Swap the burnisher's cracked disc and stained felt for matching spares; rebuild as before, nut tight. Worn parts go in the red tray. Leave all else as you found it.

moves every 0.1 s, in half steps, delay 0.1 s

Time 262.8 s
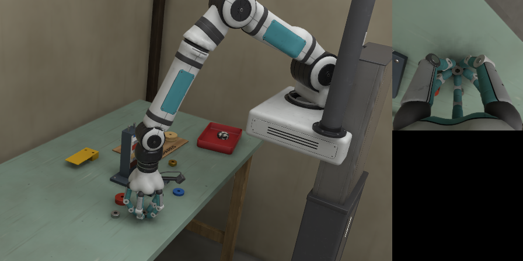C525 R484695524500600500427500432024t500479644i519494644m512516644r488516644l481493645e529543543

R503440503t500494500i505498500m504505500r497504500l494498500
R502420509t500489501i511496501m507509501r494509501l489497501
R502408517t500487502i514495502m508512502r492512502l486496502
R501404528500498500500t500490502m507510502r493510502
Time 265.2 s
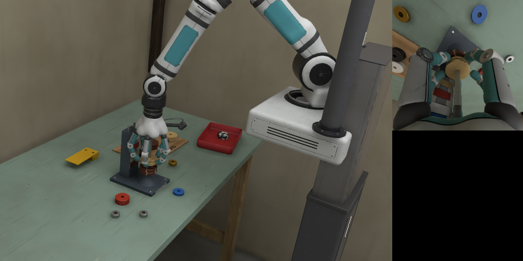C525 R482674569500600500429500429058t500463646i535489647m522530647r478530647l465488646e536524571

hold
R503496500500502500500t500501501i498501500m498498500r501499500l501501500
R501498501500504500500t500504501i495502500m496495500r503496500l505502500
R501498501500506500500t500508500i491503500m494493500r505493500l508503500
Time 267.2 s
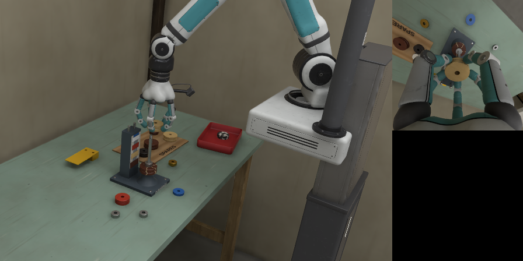C525 R486643571499600500425500434046t500468647i529491647m517525647r482525647l470490646e556508572

R588516550500490500500
R577552544
R560578535501498499500
R544596525
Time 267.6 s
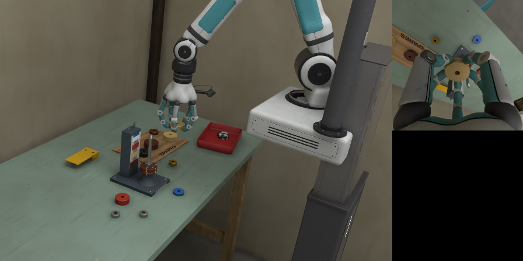C525 R503649581499600500429499430046t500468647i529491647m517525647r482525647l470490646e565504576

R531604520
R523608514500500500500
R516606509i490502496m496491496r505492496
R510602505
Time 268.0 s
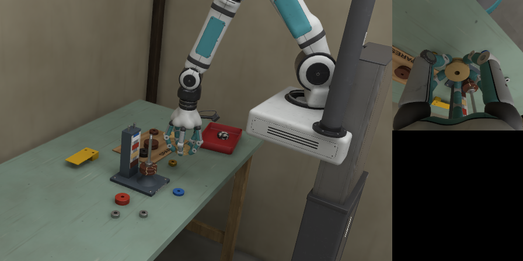C525 R509673585500600500429500429046t500468647i529491647m517525647r482525647l470490646e549514580

R507596502
R504574502
R503548500
R503526500
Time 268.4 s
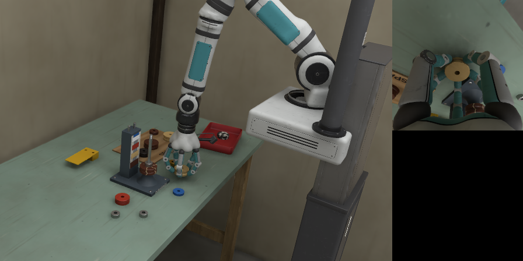C525 R509692586500600500429500429046t500468647i529490647m518525646r482525646l470490646e533529583

R503514500
hold
R501500501
hold
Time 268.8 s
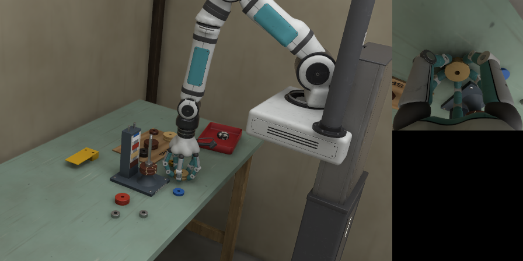C525 R510695586500600500429500429046t500468647i529490647m518525646r482525646l470490646e530533583

hold
R503498500500496500500t500506498i492501497m497494498r503494498l507503498
R503498500500494500500t500502499i497501499m499498499r501498499l502501499
R501498501500494500500t500499500i501500500m500501500r500501500l499500500
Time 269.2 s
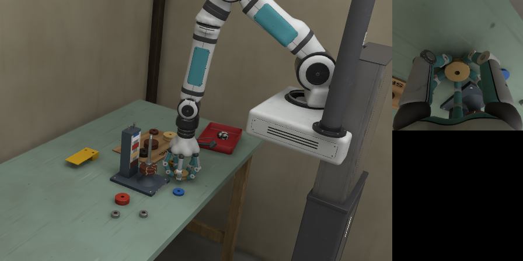C525 R510695586500600500431500428046t500468647i530490647m518525646r482525646l470490646e530533583

R501494501
R503478500499498501500t500499500i501500500m501500500r499500500
R503454500t500499500m501500500r499500500l499500500
R501428499500498500500t500497500i503499500m502502500r498502500l497499500
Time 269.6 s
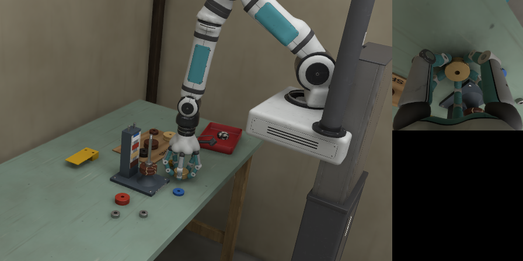C525 R510692586500600500432500426050t500466647i531490647m519526647r481527646l468490646e531531583

R501410499t500496500i505498500m503505500r497504500l495498500
R499402496500496500500
R495398494501492501500m502503500l498499500
R491398490501486501500
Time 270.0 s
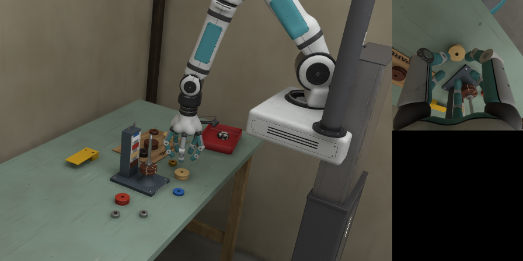C525 R509672585499600500435500424058t500462647i536488647m522530647r479530646l464488647e545517581

R485400484503480503500
R476406473505468503500
R464418460507454502500
R449444446508436503500
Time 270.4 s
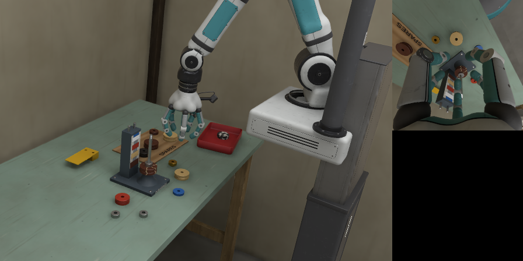C525 R504651580497600503451501413059t500462647i536488647m522531647r478531647l464488647e563505576

R440468439512422505500
R443490439514422504500
R452502449511434503500
R468510467508456503500
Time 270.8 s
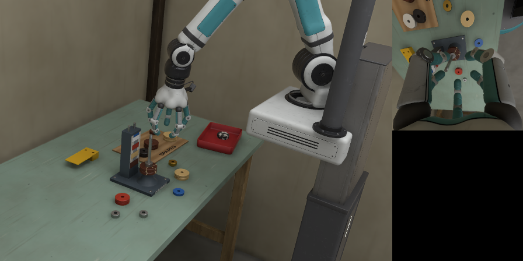C525 R491646567491599509504510401059t500462647i536488647m522531647r478531647l464488647e563505570

R485512484504476502500
R497508494
R501502499
hold
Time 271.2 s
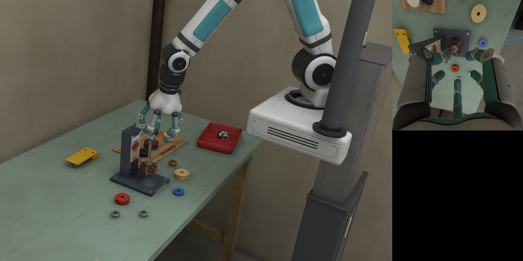C525 R488648563489599510520513403059t500462647i536488647m522531647r478531647l464488647e559507567

R503498500500500500500
Rt500489500i490503500m493491500r506491500l488496500
Rt500476500i489504500m494492502l483495501
Rt500478500m494492502l483495501
Rm494492501r503496500l486496500
Rm494492500l491497499
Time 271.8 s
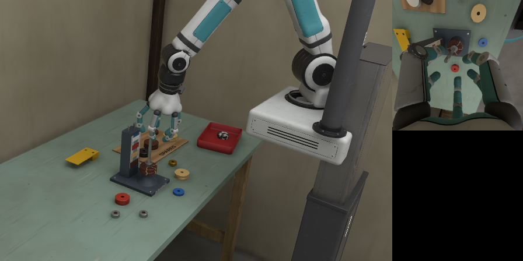C525 R488648563489599511520513403060t500443647i527491647m517524649r483523647l450484647e559507567

Rm494492500
Rm494492500
Rm494491499
Rm494491498
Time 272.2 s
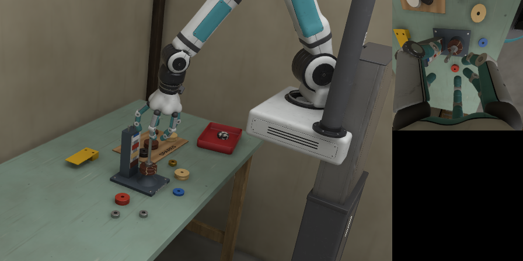C525 R488648563489599510520513403055t500439647i525492647m511515649r484522647l442481647e559507567

Rm495493497
Rm497496498
hold
hold
